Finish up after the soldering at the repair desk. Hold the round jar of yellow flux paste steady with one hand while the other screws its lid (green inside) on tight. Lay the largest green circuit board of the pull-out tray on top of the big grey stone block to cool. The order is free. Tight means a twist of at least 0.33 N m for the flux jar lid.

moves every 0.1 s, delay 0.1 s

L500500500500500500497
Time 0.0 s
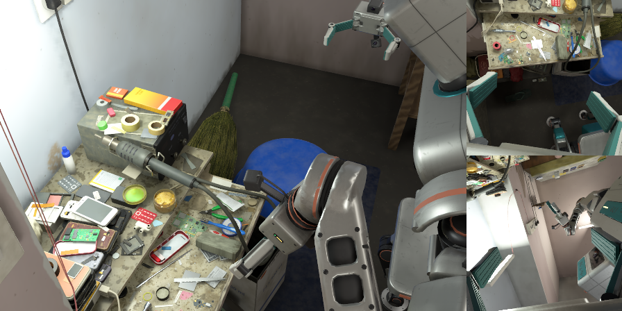C545 R576665509453507412588497453144e678704552 L513675371472590533563491577144e545651274

L497502502
L491505506501501501490
L480511514503503503500
L468518523505505506491
L459523531506507508500
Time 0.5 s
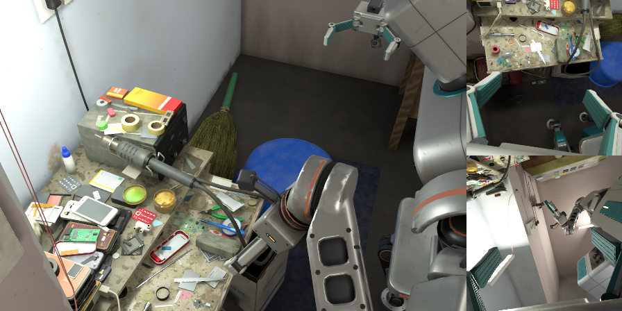C545 R576665509453507412588497453144e678704552 L509677373471589535564491576130e544652275

L453526536507508509492
L449528538508508509500
L448528538508508509492
L448529538508508510500
L448529538508508510491
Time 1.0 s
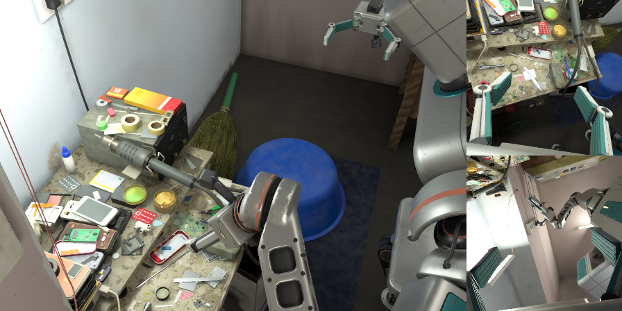C545 R576665508453507412588497453144e678704552 L489688388466582547573492567108e535666282

L448529539508508510500
L448529539508508510492
L448529539508508510500
L448529538508507511493
L449528537508507510500
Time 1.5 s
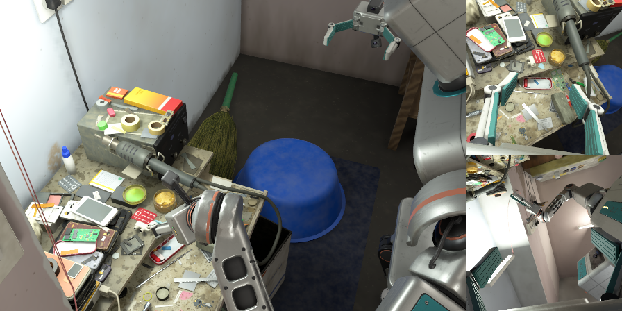C545 R576665509453507412588497453144e678704552 L468700404463572559582495557086e529685296

L450527536508507510497
L458523531507506508500
L468518523505504507500
L480510514503502505500
L490505507502501503500
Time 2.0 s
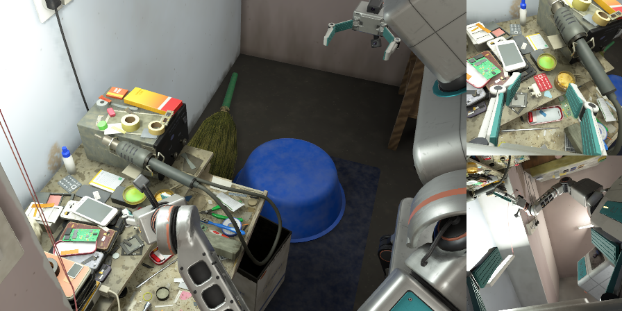C545 R576665509453507412588497453144e678704552 L451710417462562569587499549080e527698311

hold
L499500501
hold
hold
L498503506499500500496
L495507513
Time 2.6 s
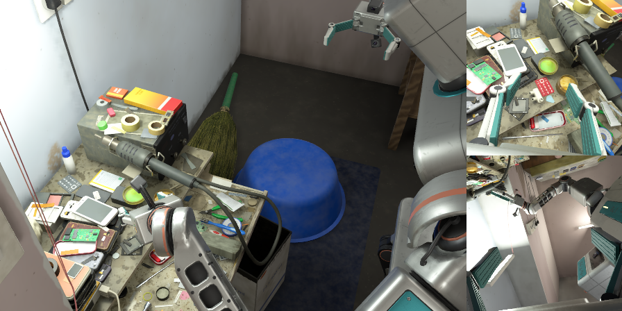C545 R576665509453507412588497453144e678704552 L449711418462560570588500548080e527700313

L490515527497499499500
L485522538496499498500
L483526547496499498500
L482526548496499498500
L485522540496499498500
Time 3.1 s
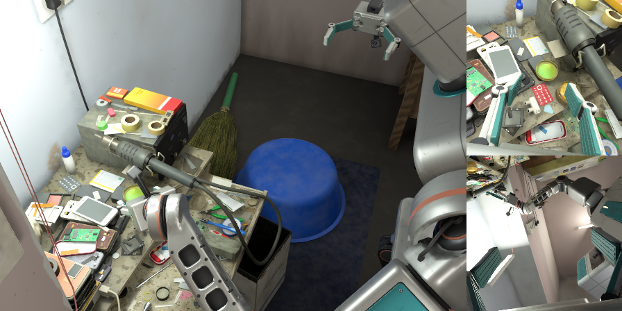C545 R576665508453507412588497453144e678704552 L445717429462564567587500549076e522702325

L489516529
L494509516
L497504507499499500500
hold
hold
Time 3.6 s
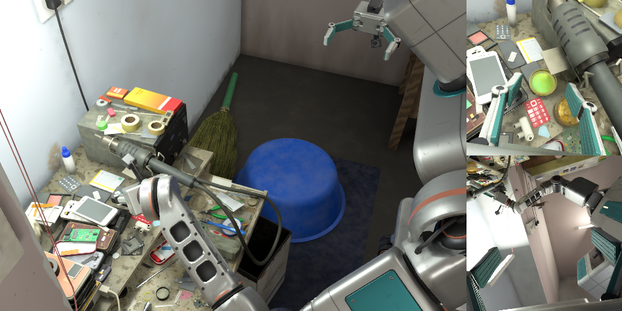C545 R576665509453507412588497453144e678704552 L440723441463567565587500549076e518702337

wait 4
L500500499
hold
hold
hold
L499503502
L497507505
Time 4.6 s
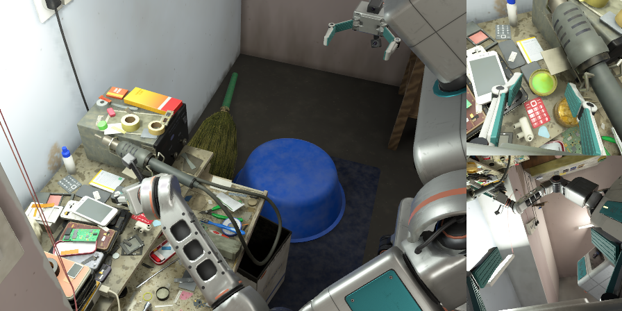C545 R576665509453507412588497453144e678704552 L440723441463567564587500550076e518702337

L495514510
L493519514
L492520516e499501515
L492518516e494493509
L493514512e491487502
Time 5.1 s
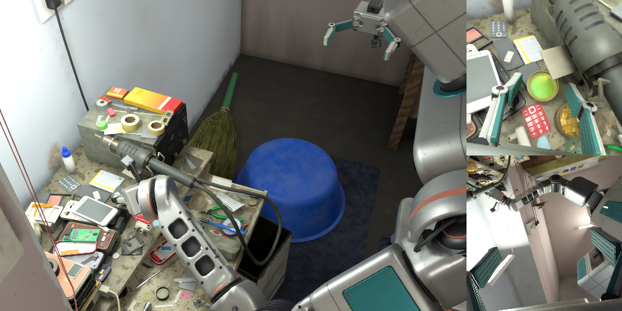C545 R576665509453507412588497453144e678704552 L438730445463567564587500550076e518703342

L495509508e491486499
L497506504e494491498
hold
hold
L500500500500500500474
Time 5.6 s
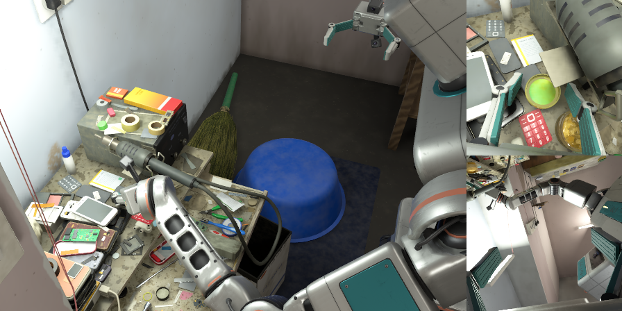C545 R576665509453507412588497453144e678704552 L436733448463567564587500550076e515699343

hold
hold
hold
hold
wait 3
R495502495 L502495496
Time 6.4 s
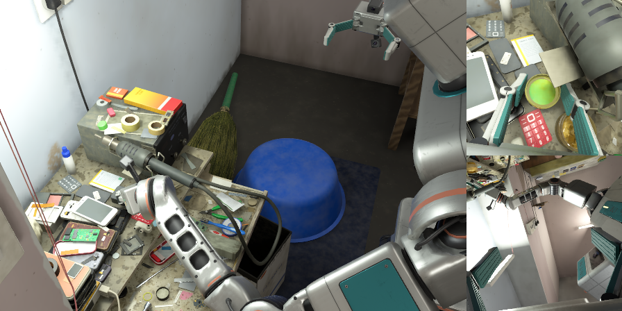C545 R576665509453507412588497453144e678704552 L436733448463567564587500550059e515699342

R488505489500500500492 L505490491
R476509479499500499500 L511480480
R465513470499500499486 L517473470
R457517462499500498500 L523468460501500499500
R452518458499500498493 L527467456502500498500
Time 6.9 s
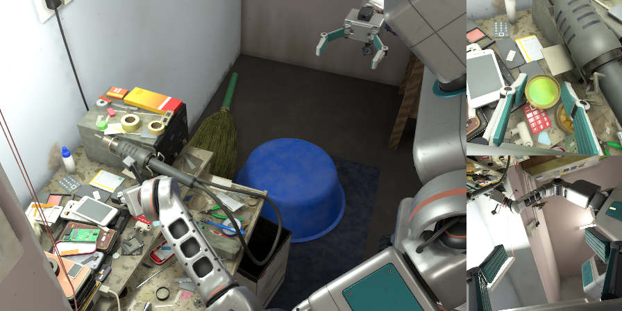C545 R568668501454506412588496453130e674704554 L440726441462567564586501550059e516698336

R451519457 L529470458506499494500
R450520456499501499494e450513504 L528472463510498490500
R449520456499501499500e446518497 L527478470515496485500
R449520456499501498494e444521491 L526481477520494481500
R449519456499501498500 L526485483524492477500
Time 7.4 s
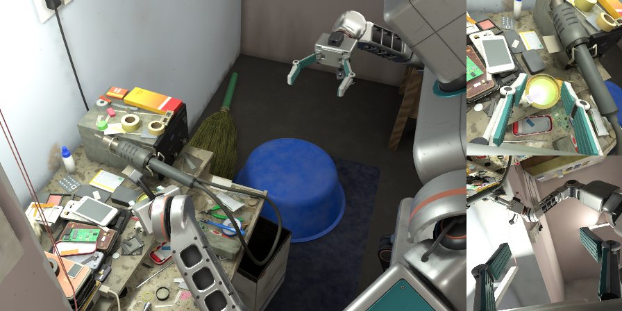C545 R547676483455506411589493454112e654707558 L451715426467563571584485553059e521694315

R449519456499501498494 L525487486527491475500
R449519455 L524488487527491474500
R449520455500501498493 L524487487528491475500
R449520455500501498500 L524486487527491475500
R449520455499501498494 L524487487528491475500
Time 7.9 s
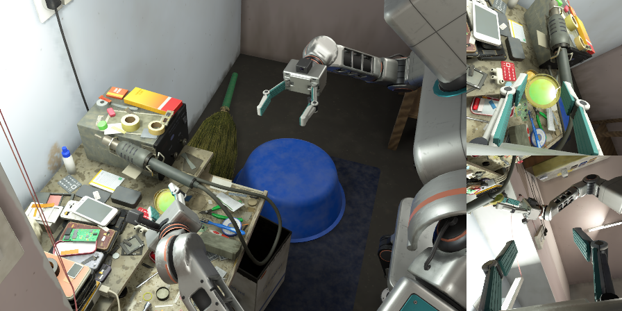C545 R526684465455505411589490455097e630715551 L462709420475543587563439548059e532696302

R449520455499501498500 L523487486527491475500
R449520455499501498494 L523488486528491475500
R449519456 L523487486527490475500
R449519456500501498495 L523488487527490475500
R451519456499501498500 L522487488527491476500e547531498
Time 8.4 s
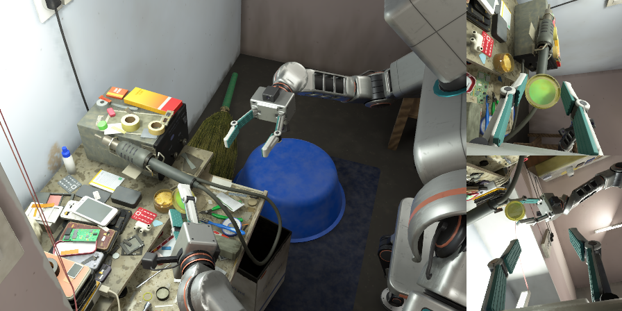C545 R505692447455505411588487455081e609720537 L471703414473516595529408524059e546702293

R454517457 L521489488525492477500e548535504
R461514459 L516491489521493482500e541530506
R470509464500501499500 L512494492515495487500e530520504
R480505472 L506496496509497493500
R487503480
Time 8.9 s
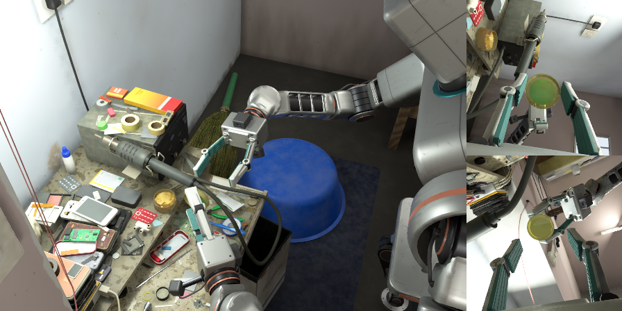C545 R489698430455505411588485455079e593720522 L479700409465496594501400497059e563712292

L501499500
R497501494
hold
hold
hold
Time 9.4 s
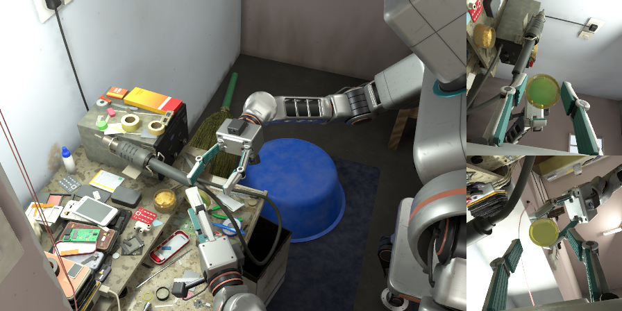C545 R487698426455505411588485454079e590719518 L479699409464495593500400494059e565714293

hold
hold
hold
L500500501
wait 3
R499500499500500500497
R497500496500500500496
R494500491
R492501486
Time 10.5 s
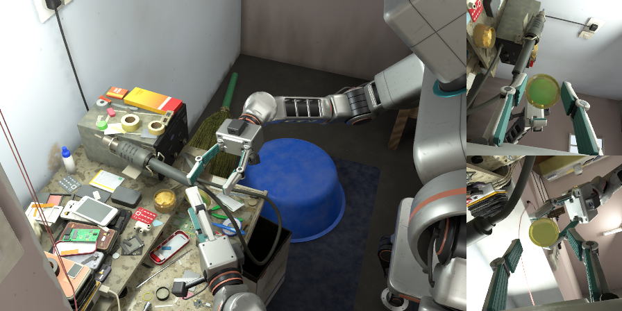C545 R486698426455505411588485454079e590719517 L479699410464495593500400494059e565714293

R490501483501500500497
R490501482
R492500485
R495501489
hold
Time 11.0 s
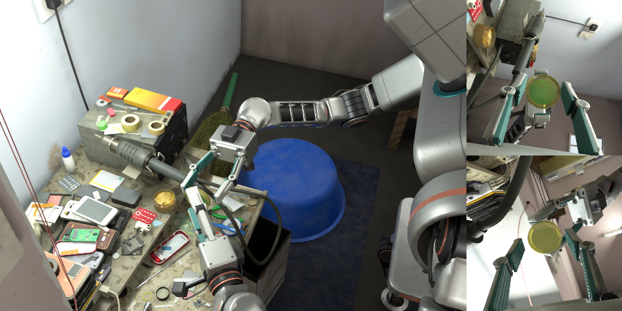C545 R483699419455506411588485455072e586718513 L479699410464495593500400494059e565714293

hold
hold
R500499500500500500478
hold
hold
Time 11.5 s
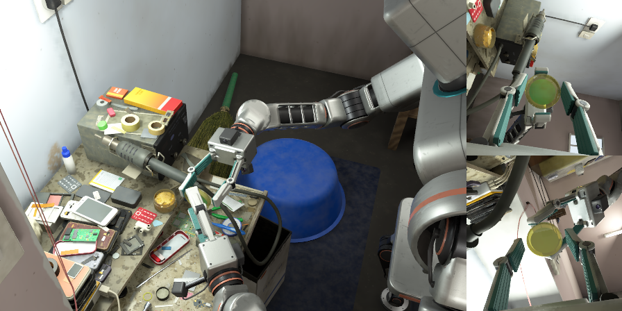C545 R482699418455506411588485454071e585718512 L479699409464495593500400494059e565714293

hold
hold
hold
L500500500500500500521
hold
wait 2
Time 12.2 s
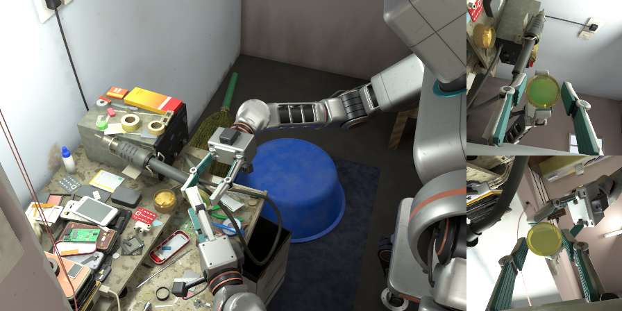C545 R482699418455506411588485454059e585718512 L479699409464495593500400494069e565714293

hold
hold
R502500504 L502500496
R505500510 L505501489
R511499521501500500500e512504515 L508502480498500502500e520504497
R518499533503499502500 L509504473496500504500e526505495
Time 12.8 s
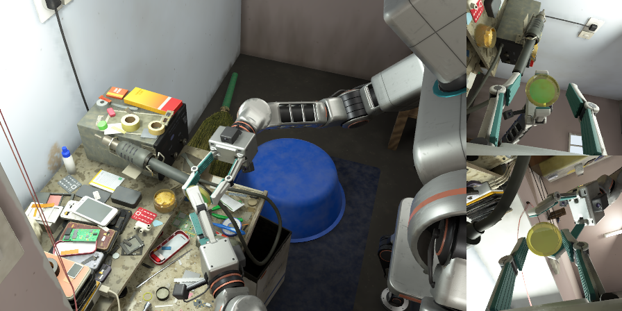C545 R483699420455506411588485454059e586718513 L480699408464495593500400494080e566714292

R522499534509497506500 L506508477491500510500e520502495
R522501526518495511500 L499512489485500518500e504497495
R520502513528492516500 L493515503480499524497
R518504503535490520500 L488517510476499528500
R517505498538488522500 L487517513475499529500
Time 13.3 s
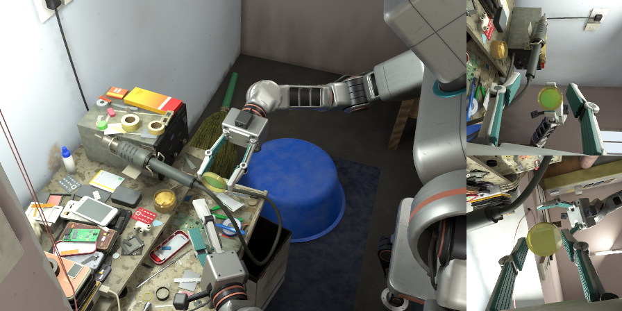C545 R491699430458519412591507458059e589715526 L480704402464504593521403512078e571714290

R517505496539486522500 L487517513474499530500
R517506496539483521500 L487517513475499529500
R517505497538481520500 L486517513475499529500
R516505497538478519500 L486517512475498529500
R516505496537476517500 L486517512474498529497
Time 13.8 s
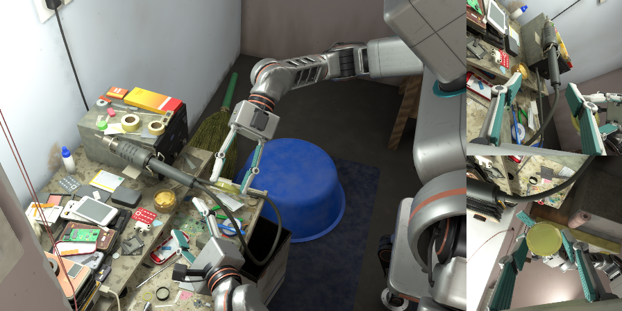C545 R498701428464553423587550494059e578695536 L475711408458520588557430543077e563712292

R516505496536473516500 L486517512474498529500e495517522
R517504497535471514500 L486516513475499529500e493515522
R517504497534469512500 L487518515477499528500e491510518
R517503497533468510500 L488520518480498526500e490507515
R517504496532466507500 L490523523486498523500e493509517
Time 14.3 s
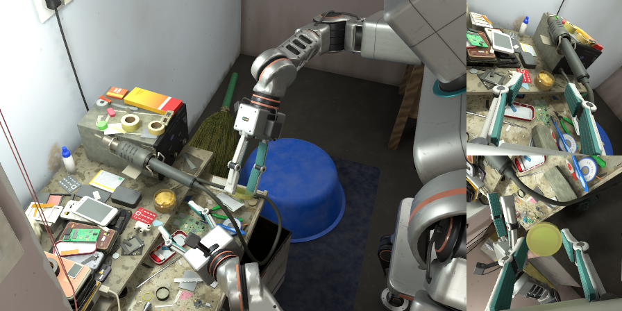C545 R505703427476580446564555553059e565669534 L469718413445529578576477561074e559717299

R517503497530464505500 L492527529493498519500e497515523
R517503497529463503500 L494530534499499514500e501519528
R517503497528462501500 L497533538504499511500e504522532
R517503497527462499500 L498530535506500508500e505520531
R516503497525463497500 L500524528506500506500e504516525
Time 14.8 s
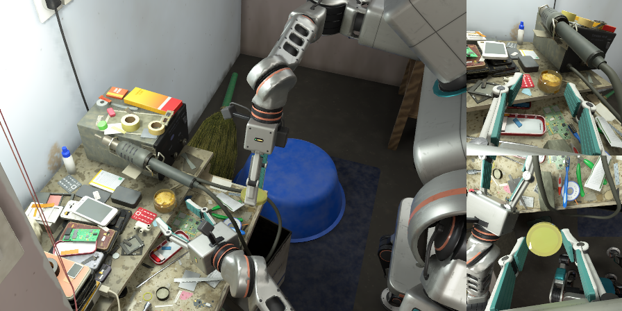C545 R512704425491597475521526594059e556646519 L466729426437520575577500564074e558722308

R514502497521468497500 L500516518e503510516
R510501498516475497500
R507500499510484498500
hold
L500500500500500500500
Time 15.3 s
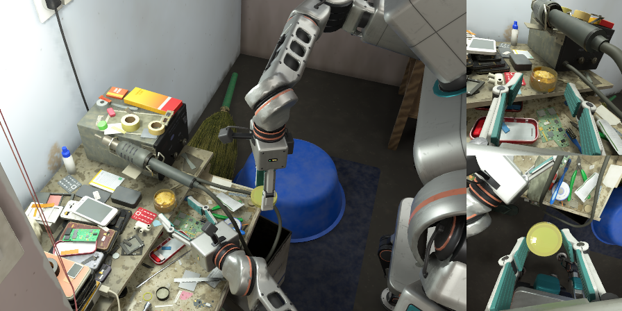C545 R517705424500600499484501599059e553633502 L466735432437514576577500564074e559726315

hold
L500500500
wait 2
L498501503
L496503506500500500496
L491506512e489500510
L487509517501500500495e484499515
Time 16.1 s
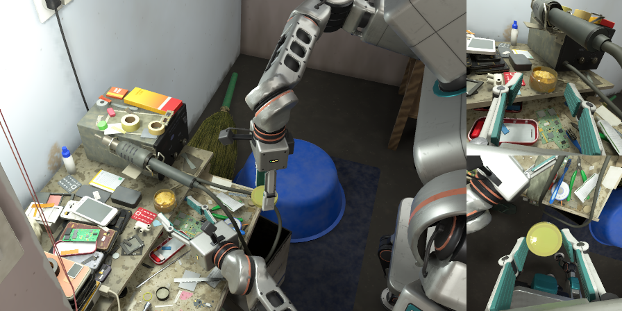C545 R517705424500600500483500598059e553632501 L465735433437514576577500564071e558727316

L484509519e483499518
L484509519
L487507516
L489506514
L492505510
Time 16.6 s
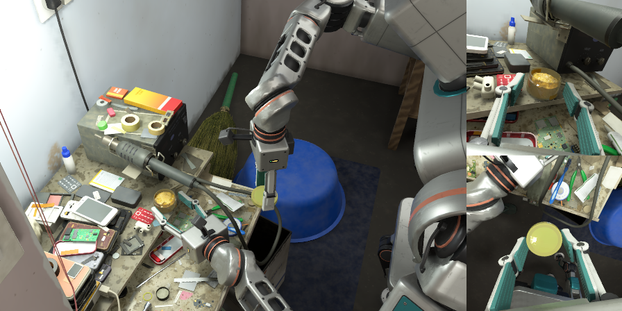C545 R517705424500600500483500598059e553632501 L459739441437513576577500564069e552727323

L494502507500500500497
L497502504500500500497
hold
hold
L500500500499500500479
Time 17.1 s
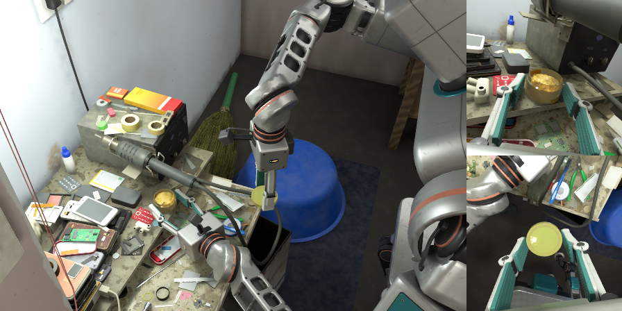C545 R517705424500600500483501598059e553632501 L458740443437513576577500564066e550727326

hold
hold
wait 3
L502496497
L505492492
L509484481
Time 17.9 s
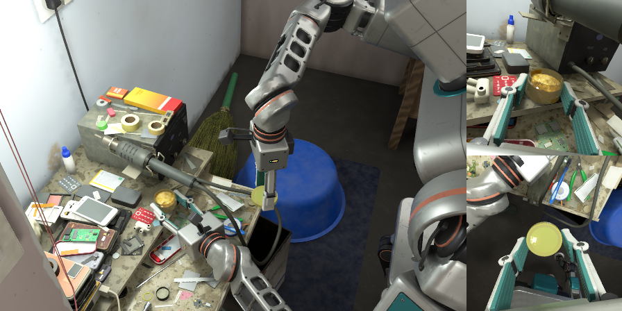C545 R517705424500600499483501598059e553632501 L458740443437514576577500564057e550727326

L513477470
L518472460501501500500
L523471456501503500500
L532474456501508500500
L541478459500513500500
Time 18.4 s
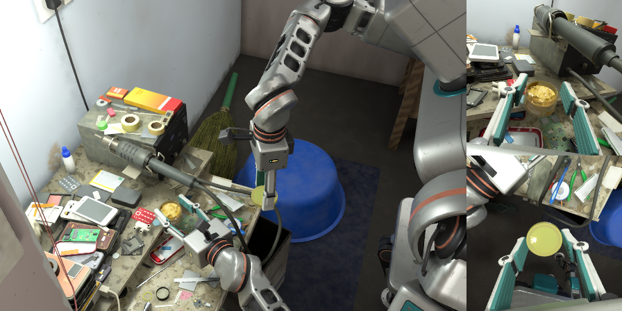C545 R517705424500600499483501598059e553632501 L463731431437514577577500563059e553722312

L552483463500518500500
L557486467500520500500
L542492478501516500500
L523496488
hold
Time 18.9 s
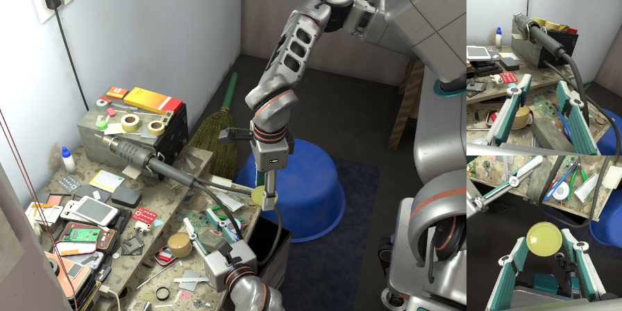C545 R517705424500600499483501598059e553632501 L482723416455514588589500546045e554700286

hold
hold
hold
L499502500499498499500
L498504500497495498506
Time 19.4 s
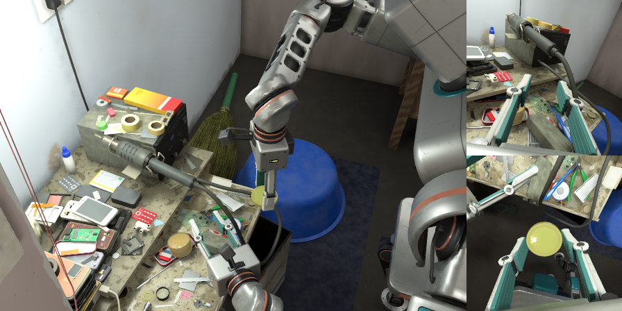C545 R517705424500600500483501598059e553632501 L484723415458513590590500543045e553697285

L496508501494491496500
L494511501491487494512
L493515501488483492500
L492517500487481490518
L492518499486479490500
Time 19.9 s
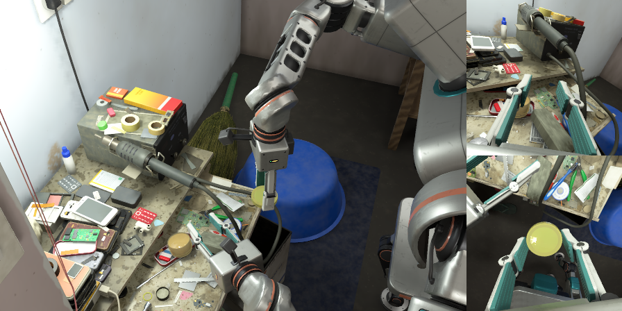C545 R517705424500600500483501598059e553632501 L482726415448524582584499554045e556703287

L491518499486479490524
L492518499485479490500
L491517499485479490505e497537549
L493518499486480490500e497536553
L494516500487482491500e498532553
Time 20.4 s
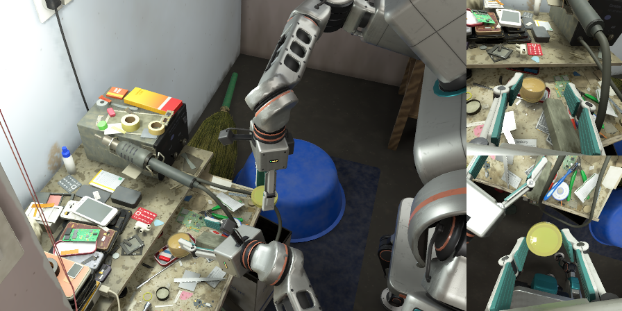C545 R517705424500600500483500598059e553632501 L479734415432547557565501576074e556717301

L495513500489486493500
L496508500492490495500
L498505499495494497500
hold
hold
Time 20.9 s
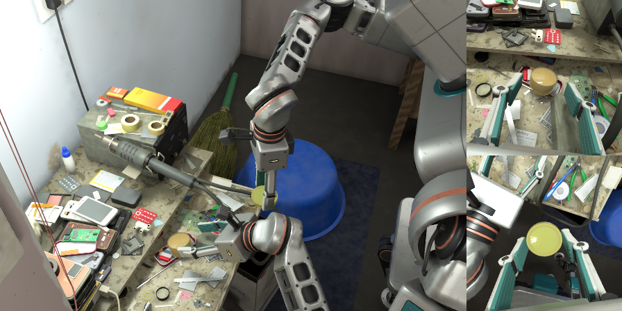C545 R517705424500600500483500598059e553632501 L477739415429560536550507587074e556726317

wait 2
L500500500
hold
L498502501
L495505503500500500497
L491510505
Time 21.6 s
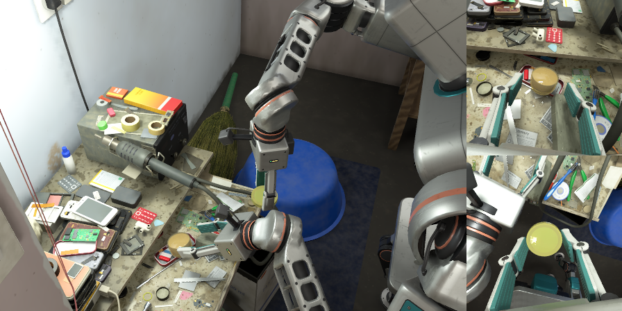C545 R517705424500600500483501598059e553632501 L477739415428560535549507587074e555726318

L487514507499500501495
L485517509
L483518509
L485516509
L487513507
